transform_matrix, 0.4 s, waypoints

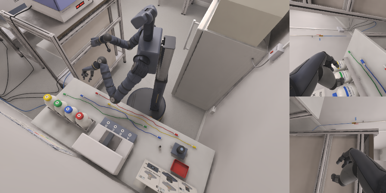R 560 -155 1033, 39 -59 -71, 84 54 0, 20, tips 15 22 124, 15 71 125, 6 44 74, -10 40 66, -21 39 60. L 519 232 1013, 19 68 -71, -96 27 0, 21, tips 15 -22 124, 15 -71 126, 6 -44 75, -10 -40 66, -21 -39 60. Base. Camera -24 894 2060, 3 -49 -87, -99 -15 5
right matrix: -0.384 0.839 0.385 0.560 0.595 0.544 -0.592 -0.155 -0.706 0.002 -0.708 1.033; gripper: 0.020; thumb: 0.015 0.022 0.124; index: 0.015 0.071 0.125; middle: 0.006 0.044 0.074; ring: -0.010 0.040 0.066; little: -0.021 0.039 0.060
left matrix: -0.195 -0.962 0.192 0.519 -0.680 0.274 0.680 0.232 -0.707 0.002 -0.707 1.013; gripper: 0.021; thumb: 0.015 -0.022 0.124; index: 0.015 -0.071 0.126; middle: 0.006 -0.044 0.075; ring: -0.010 -0.040 0.066; little: -0.021 -0.039 0.060
base: 0.000 0.000 0.000

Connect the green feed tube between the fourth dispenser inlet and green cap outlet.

right matrix: -0.384 0.839 0.386 0.560 0.594 0.544 -0.592 -0.154 -0.707 0.002 -0.707 1.033
left matrix: -0.194 -0.962 0.193 0.518 -0.680 0.274 0.680 0.233 -0.707 0.001 -0.708 1.013
base: 0.000 0.000 0.184
